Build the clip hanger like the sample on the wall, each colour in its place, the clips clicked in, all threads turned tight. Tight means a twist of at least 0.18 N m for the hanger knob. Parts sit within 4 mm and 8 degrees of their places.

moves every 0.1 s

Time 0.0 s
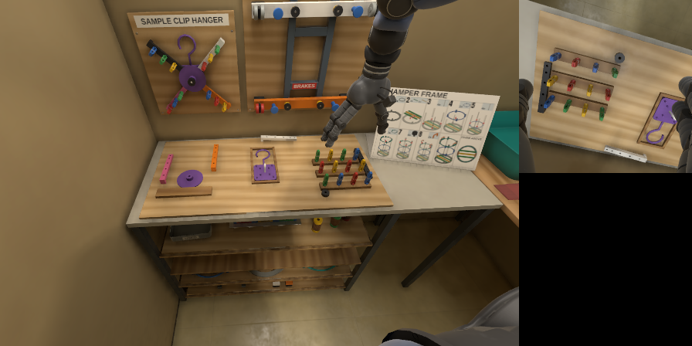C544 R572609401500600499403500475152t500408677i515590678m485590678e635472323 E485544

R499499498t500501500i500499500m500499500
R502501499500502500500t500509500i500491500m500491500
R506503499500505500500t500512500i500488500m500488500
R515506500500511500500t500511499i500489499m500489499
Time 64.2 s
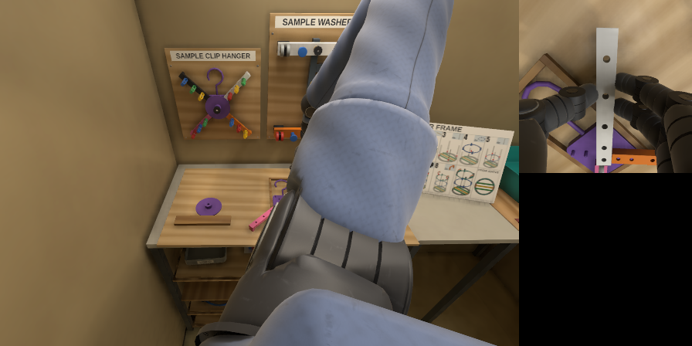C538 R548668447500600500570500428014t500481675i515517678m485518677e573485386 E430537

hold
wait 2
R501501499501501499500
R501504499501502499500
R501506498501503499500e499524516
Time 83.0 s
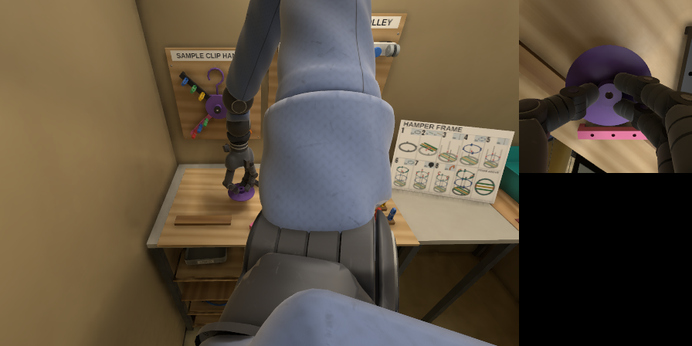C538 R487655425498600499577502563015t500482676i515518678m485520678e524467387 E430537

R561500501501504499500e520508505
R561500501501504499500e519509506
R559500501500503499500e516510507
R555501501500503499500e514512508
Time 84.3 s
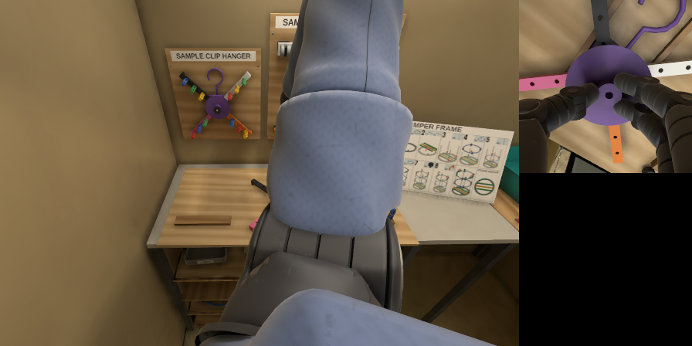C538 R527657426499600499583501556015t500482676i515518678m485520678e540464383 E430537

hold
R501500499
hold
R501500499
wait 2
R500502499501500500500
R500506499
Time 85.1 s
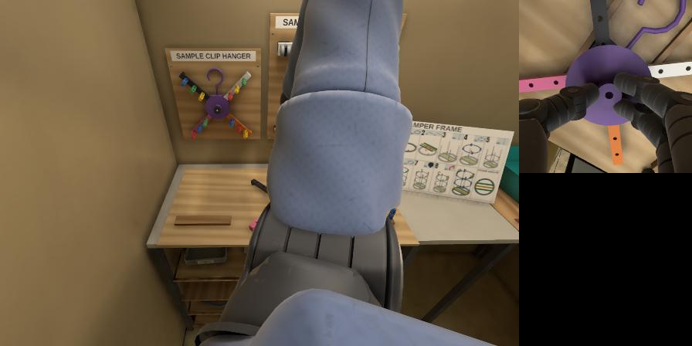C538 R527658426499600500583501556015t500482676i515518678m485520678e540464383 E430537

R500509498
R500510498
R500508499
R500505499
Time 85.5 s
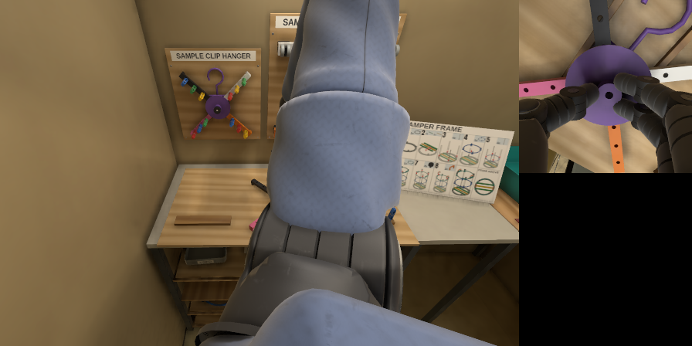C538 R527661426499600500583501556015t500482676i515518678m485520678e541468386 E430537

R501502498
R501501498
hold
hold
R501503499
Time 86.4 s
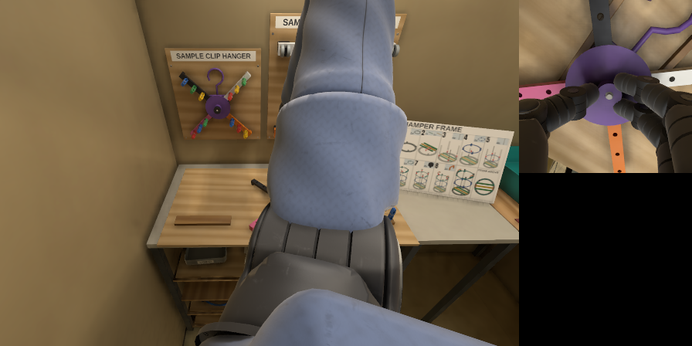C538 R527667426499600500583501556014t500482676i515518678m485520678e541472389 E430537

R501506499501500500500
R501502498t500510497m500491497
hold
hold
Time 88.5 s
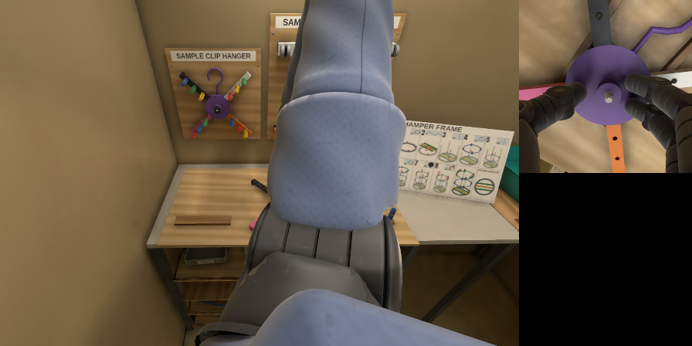C538 R527668426500600500583500556041t500468676i515530678m485534678e541473390 E430537

R500486499m500499500
R500478498m500497500
R500470498
R500464497
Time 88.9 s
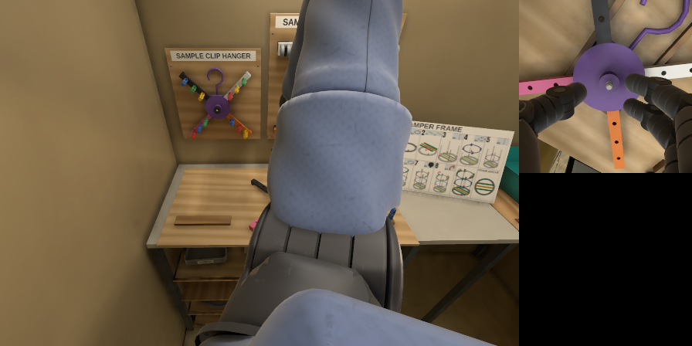C538 R526657425499600501583500556040t500468676i515530678m485532678e541466384 E430537

R497462495500502500500
R491465490499505500500m500499500
R483472484499508500500
R474480479500510500500e505501499
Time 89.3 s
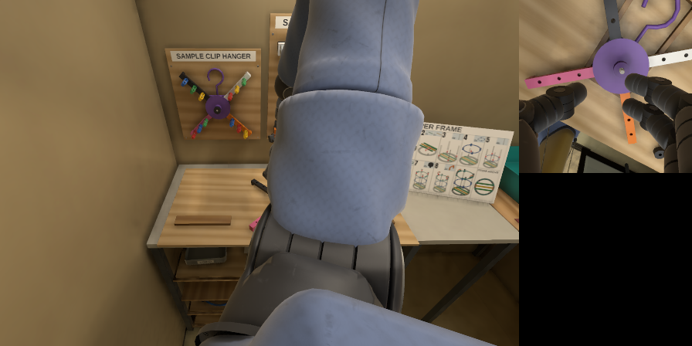C538 R521643421500600500588500548040t500468676i515530678m485531678e540454373 E430537

R469489473500513500500e526513507
R465495470500515500500e532523516
R467499471499515500500e530531523
R471501475499512500500e515529525
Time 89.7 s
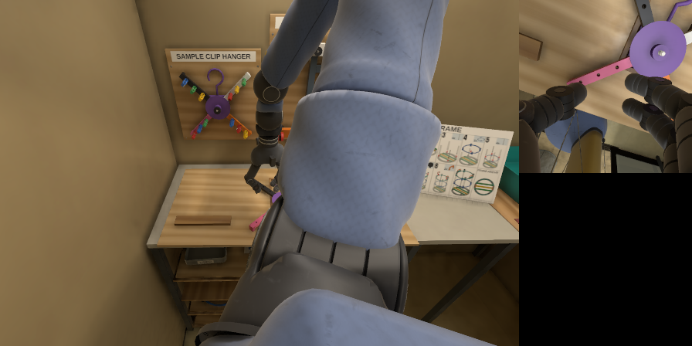C538 R508641411500600501595500531040t500468676i515530678m485531678e554457372 E430537

R478502481500509500500e499522523
R486502487500506500500
R493501492500503500500
hold
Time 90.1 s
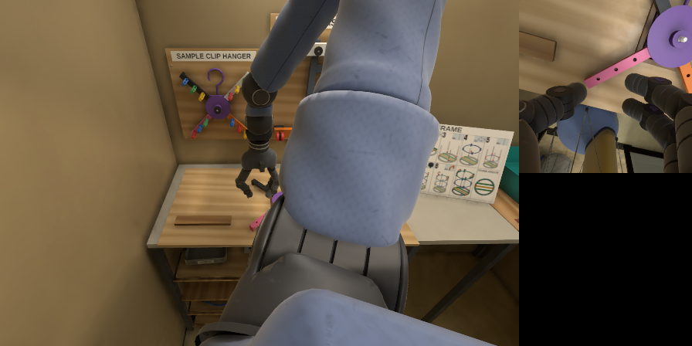C538 R501642405500600501598499521040t500468676i515530678m485531678e555459374 E430537

hold
R501500499
hold
B501500498
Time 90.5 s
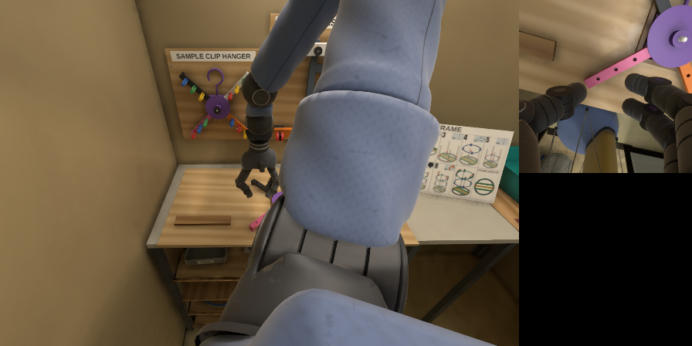C538 R501642405500600501598500521040t500468676i515530678m485531678e554459374 E430537

B502500488
B504499474
B505499461
B507499450
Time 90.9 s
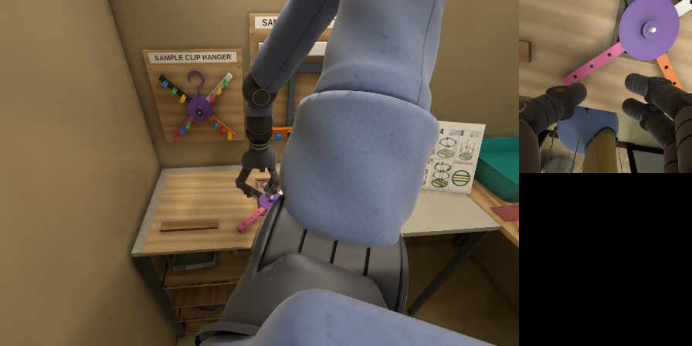C538 R501642405500600501598500521039t500468676i515530678m485531678e555459374 E430537

B509499439
B510499432
B510499427
B510499426
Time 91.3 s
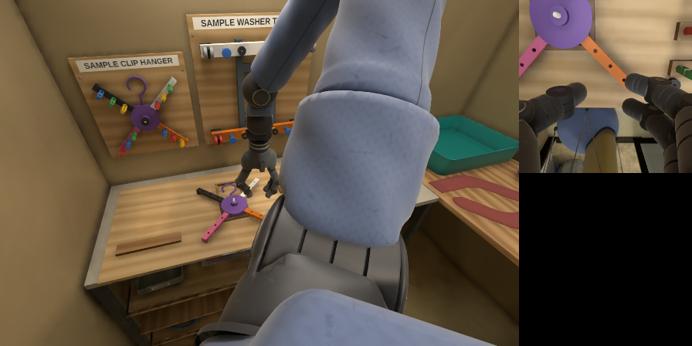C538 R501642405500600501598500521039t500468676i515530678m485531678e551460375 E430537

B510499426
B510499429
B509499435
B508499444
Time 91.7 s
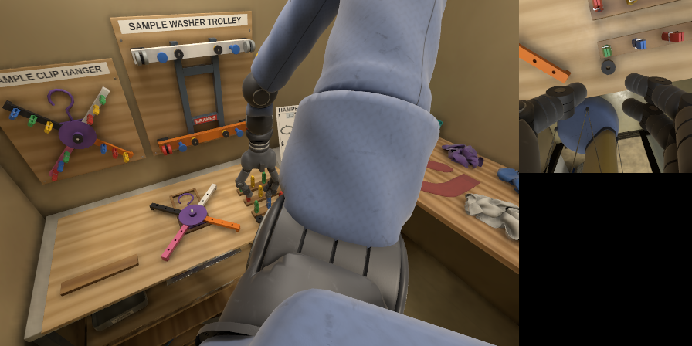C538 R501642405500600500598500521039t500468676i515530678m485531678e552460375 E430537

B506499455
B504500467
B502501481
hold
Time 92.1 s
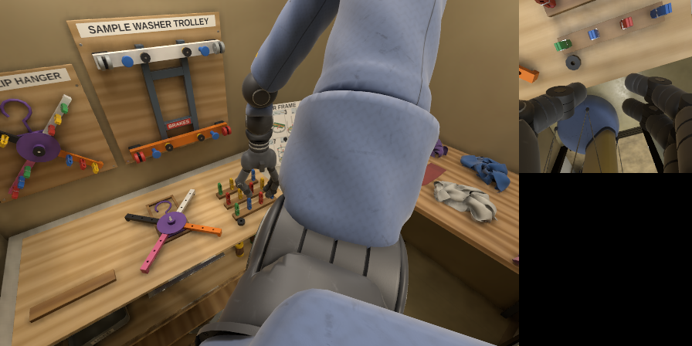C538 R500642405500600501598500521039t500468676i515530678m485531678e554460375 E430537

hold
hold
hold
hold
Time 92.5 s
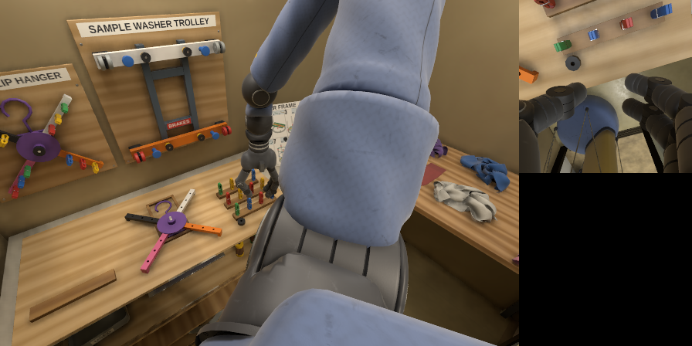C538 R501642406500600501598500521039t500468676i515530678m485531678e554460375 E430537

hold
hold
hold
E506501
E527503
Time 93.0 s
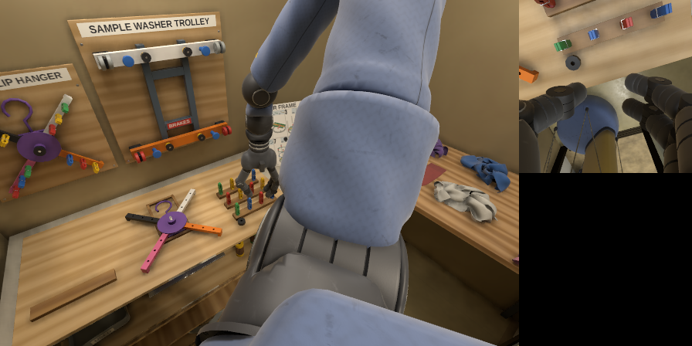C538 R501642406500600501598500521039t500468676i515530678m485531678e555460375 E430537

R501500498 E558506
E589510
E609512
E611512
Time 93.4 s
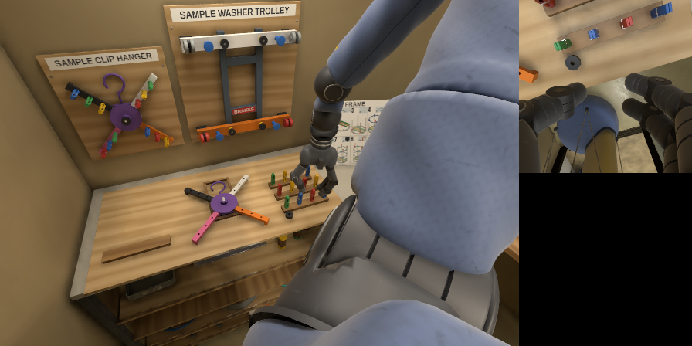C540 R555642396500600501599500490039t500468676i515530678m485531678e597459351 E448539

E594510
E561506
hold
hold
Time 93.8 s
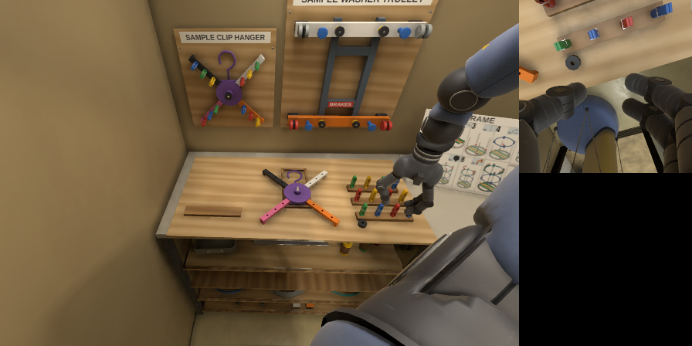C542 R604641371500600500591500459039t500468676i515530678m485531678e629458315 E466541

hold
hold
hold
hold
R495499501
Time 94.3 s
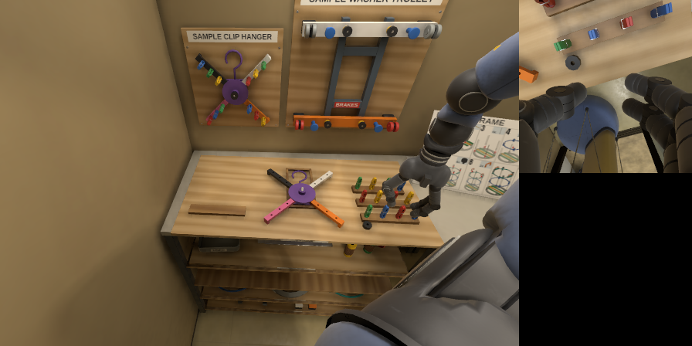C542 R607641368500600500590500457039t500468676i515530678m485531678e631458312 E468541

R489500504
R482502507
R477505509500500501500
R476512510
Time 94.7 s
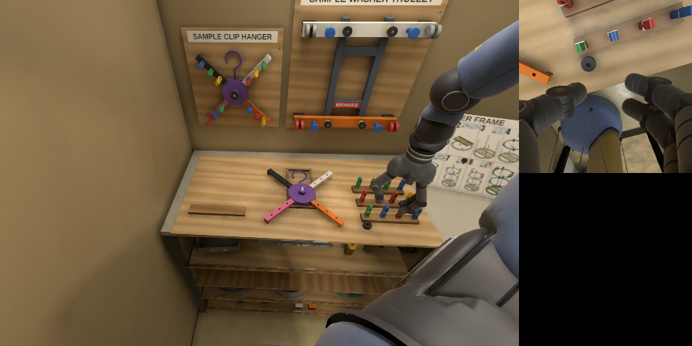C542 R600642372500600500590500457039t500468676i515530678m485531678e631461317 E468541

R476520510
R482529507
R488534504
R494533500e511541533
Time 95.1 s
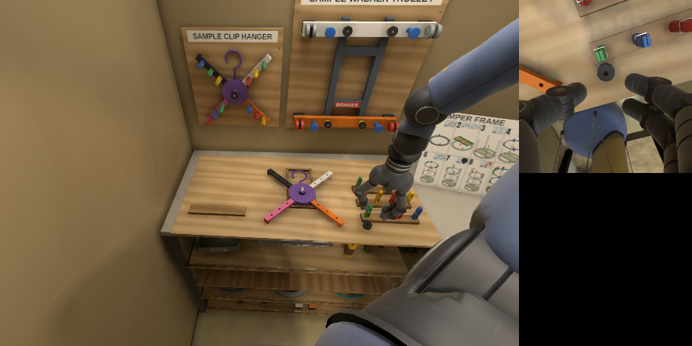C542 R592656376500600500590500457039t500468676i515530678m485531678e633473329 E468541

R497528499e509536528
R499520498
R500512498
R500505498
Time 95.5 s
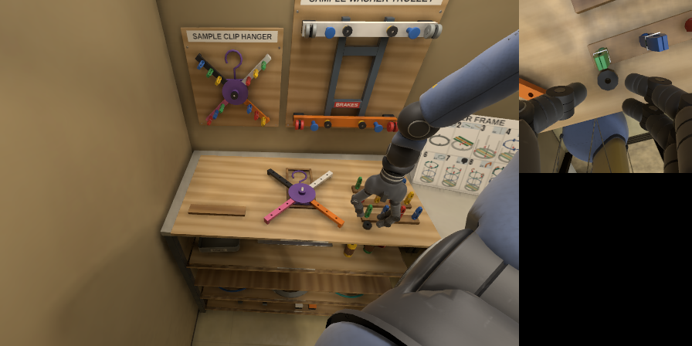C542 R592663375500600500590500457039t500468676i515530678m485531678e635481335 E468541

R500501498
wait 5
R500499498
hold
hold
hold
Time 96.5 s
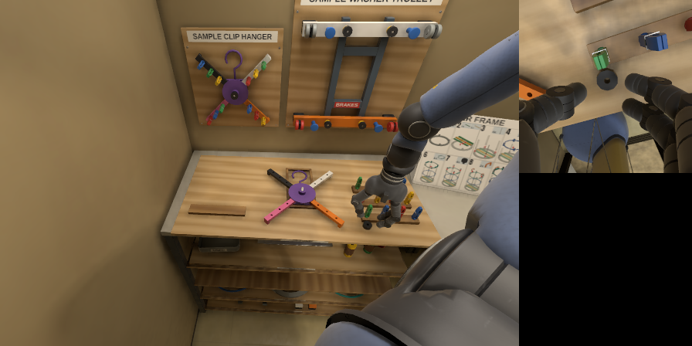C542 R592664375500600500590501457039t500468676i515530678m485531678e636481335 E468541

R500506499
R500514500500499501500
R500520500
R501522499t500503500i500496500m500495500
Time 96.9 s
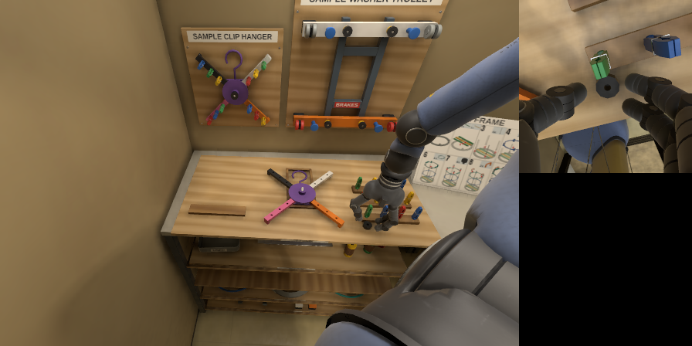C542 R592670376499600500591501458039t500468676i515530678m485530678e638487338 E468541

R500517499t500504500
R499510498t500504500i500496500m500494500
R499503498t500504500i500496500m500494500
Rt500504500i500496500m500495500
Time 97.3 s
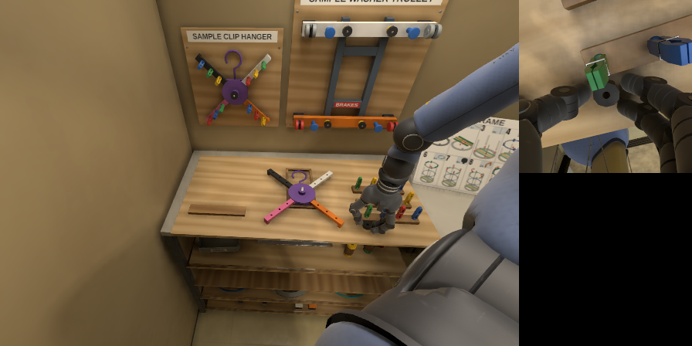C542 R593674376499600500591501458028t500473676i515525678m485524678e639491340 E468541

Rt500504500i500496500m500495500
R499501499t500504500i500496500m500495500
Rt500504500i500496500m500495500
Rt500499500i500499500m500494500
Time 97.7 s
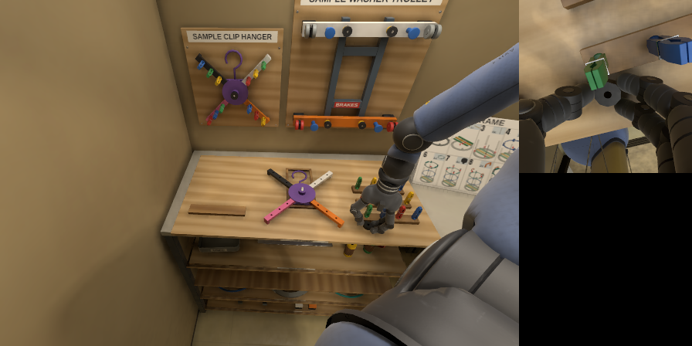C542 R593674376499600500591501458022t500477676i515522678m485521678e639492340 E468541

Ri500501500
Rt500501500i500499500m500498499
R498500499t500508498i500495499m500496498
R498498498t500513496i500491497m500491496
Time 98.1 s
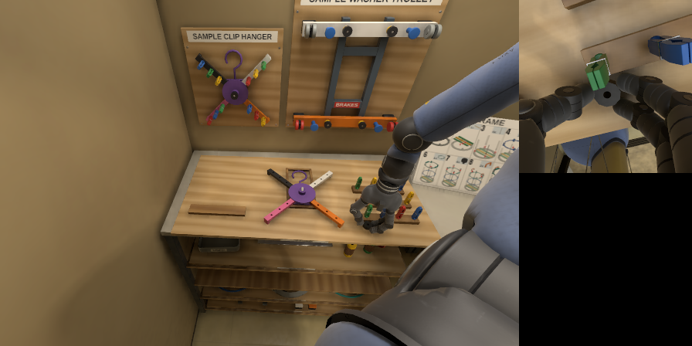C542 R592674376499600500591501458020t500478676i515521678m485519678e639492340 E468541

R498494498t500515495i500488496m500488496
R499488497t500511496i500491497m500490497
R499480497
R499472498
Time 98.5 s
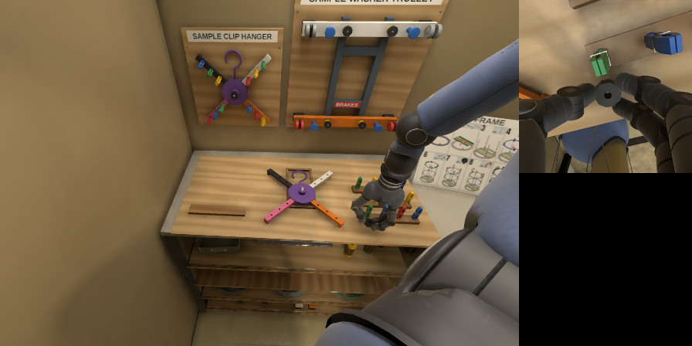C542 R592668375499600500591501458017t500479676i515519677m485519678e638487337 E468541

R498466500m500490496e491481493
R495464501e489480493
R488466507
R481472512t500512495i500491497m500489496
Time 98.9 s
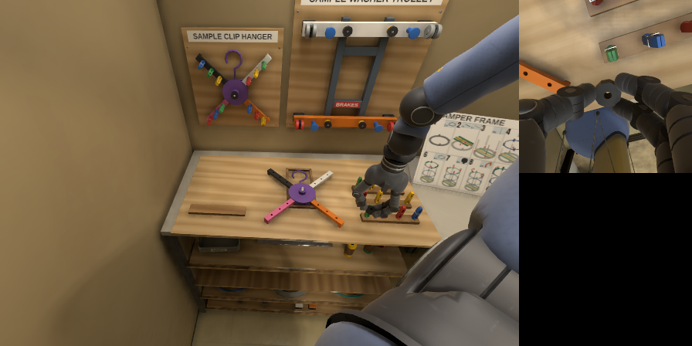C542 R589653378499600501591501458017t500479676i515519677m485519678e633474331 E468541

R472480518
R465488523
R458494527e484519538
R454498530e478521543
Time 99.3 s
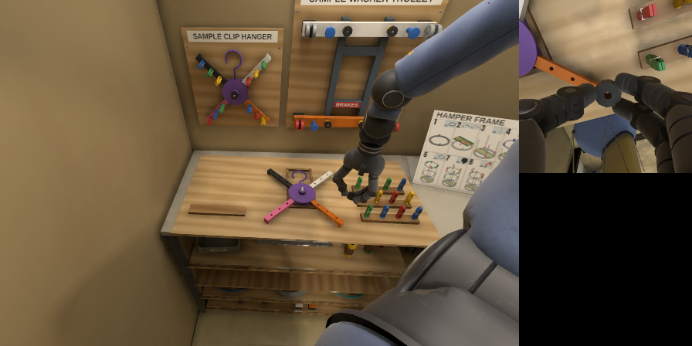C542 R573648389499600500591501458017t500479676i515519677m485519678e627474338 E468541

R452499530e475522545
R452500530e472521543
R454500530e468518541
R456502528e466518539
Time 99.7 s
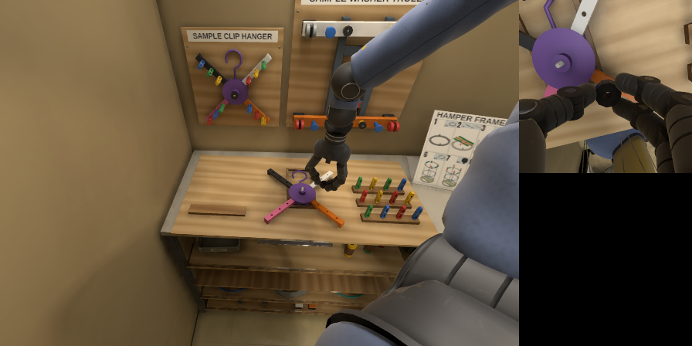C542 R553649403500600500591500458017t500479676i515519677m485519678e614478353 E468541

R461507524e468519536
R469512519
R478514513
R486513508
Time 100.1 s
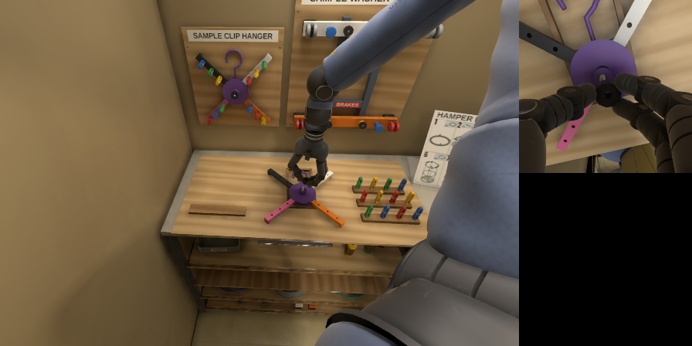C542 R542654411500600500591500458017t500479676i515519677m485519678e602482364 E468541

R493511502
R498509500
R499505499
hold
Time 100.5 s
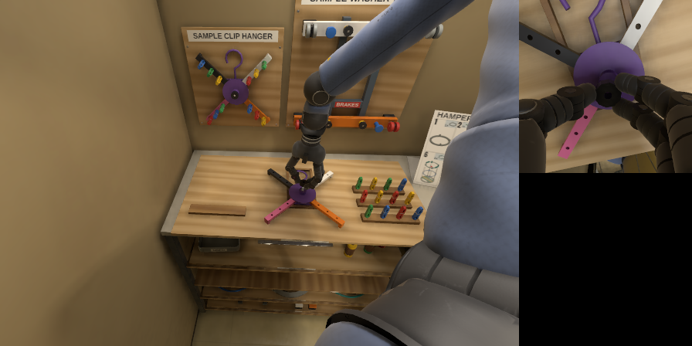C542 R541657412499600500591501458017t500479676i515519677m485519678e600484367 E468541

hold
hold
R500502498
R500505498500500499500
R500508498500500498500
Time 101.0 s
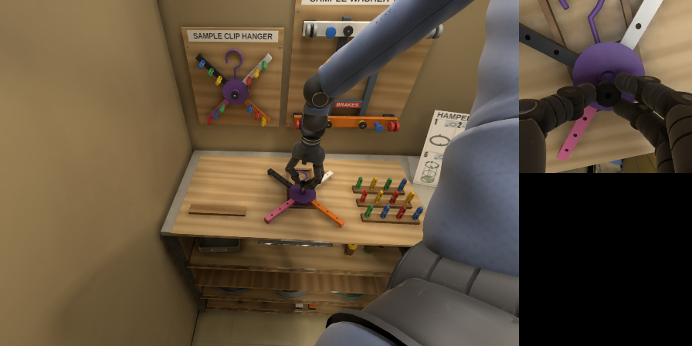C542 R541659412500600500591500458017t500479676i515519677m485519678e599485368 E468541

R500510498
R499508498
R500505497
hold
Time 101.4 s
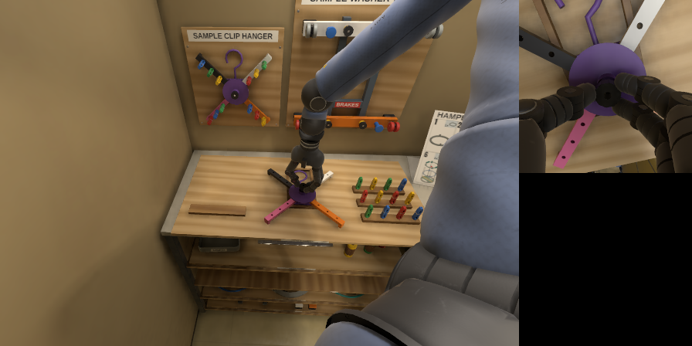C542 R541662411501600500591500458017t500479676i515519677m485518678e597487370 E468541

R500501498
hold
hold
R500502498500512500500
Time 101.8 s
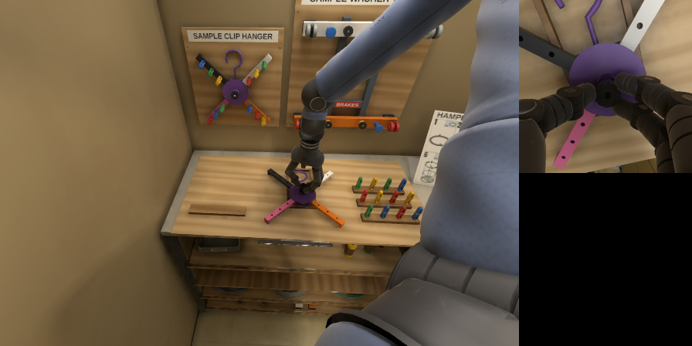C542 R541662411501600500590499456017t500479676i515519677m485519677e597487370 E468541

R500503499500525500500
R501503499500538500500
R501502499500547500500
R501502499500551500500
